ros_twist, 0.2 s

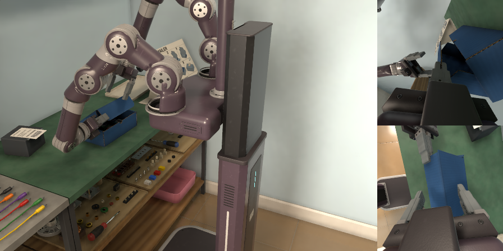R 418 -5 196, 20 43 -88, 97 1 23, 77. L 407 98 126, 2 -100 0, 75 2 -67, 2. Base. Camera -491 1090 731, 41 -80 -44, -89 -46 0

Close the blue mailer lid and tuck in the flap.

right_twist: {linear: {x: 0.021, y: 0.010, z: -0.103}, angular: {x: 0.00, y: 0.00, z: -0.04}}
right_gripper: {position: 0.069}
left_twist: {linear: {x: 0.000, y: 0.000, z: 0.000}, angular: {x: 0.00, y: 0.00, z: 0.00}}
left_gripper: {position: 0.000}
cmd_vel: {linear: {x: 0.000, y: 0.000}, angular: {z: 0.00}}
